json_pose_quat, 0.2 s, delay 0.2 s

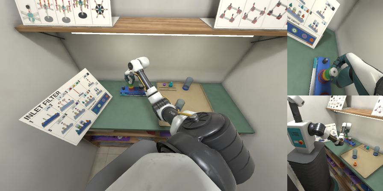R 583 -331 130, 0 0 -100, 93 37 0, 22, tips 14 29 124, 24 66 125, 6 65 125, -10 41 57, -21 40 52. Base. Head -38 50. Camera 59 -53 669, 49 -39 -78, -62 -79 1
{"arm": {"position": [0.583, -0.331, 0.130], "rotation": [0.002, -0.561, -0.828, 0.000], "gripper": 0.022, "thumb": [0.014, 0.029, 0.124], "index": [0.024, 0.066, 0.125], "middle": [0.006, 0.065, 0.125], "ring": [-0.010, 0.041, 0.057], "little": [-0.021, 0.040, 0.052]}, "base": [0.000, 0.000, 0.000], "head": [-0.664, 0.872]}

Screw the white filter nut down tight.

{"arm": {"position": [0.583, -0.330, 0.131], "rotation": [0.004, -0.877, -0.481, 0.002], "gripper": 0.007, "thumb": [0.017, 0.042, 0.121], "index": [0.023, 0.061, 0.123], "middle": [0.006, 0.058, 0.123], "ring": [-0.011, 0.042, 0.056], "little": [-0.021, 0.041, 0.052]}}
